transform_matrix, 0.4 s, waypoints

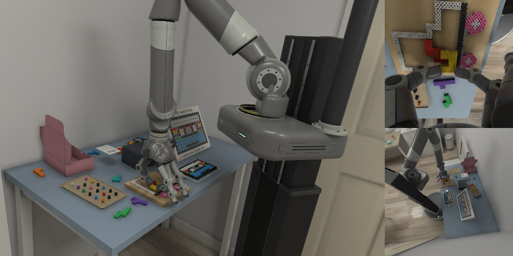R 325 -143 41, -1 3 -100, -58 81 3, 21, tips 0 -25 158, 30 111 168, 0 20 161, -30 110 167. Base. Camera 564 683 527, -37 -88 -29, -93 35 13
matrix: -0.815 -0.579 -0.014 0.325 -0.579 0.815 0.029 -0.143 -0.006 0.032 -0.999 0.041; gripper: 0.021; thumb: 0.000 -0.025 0.158; index: 0.030 0.111 0.168; middle: 0.000 0.020 0.161; ring: -0.030 0.110 0.167
base: 0.000 0.000 0.000

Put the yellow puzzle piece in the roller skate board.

matrix: -0.815 -0.579 -0.022 0.325 -0.579 0.814 0.033 -0.143 -0.001 0.039 -0.999 0.036; gripper: 0.007; thumb: 0.000 -0.022 0.157; index: 0.030 0.111 0.167; middle: 0.000 0.016 0.159
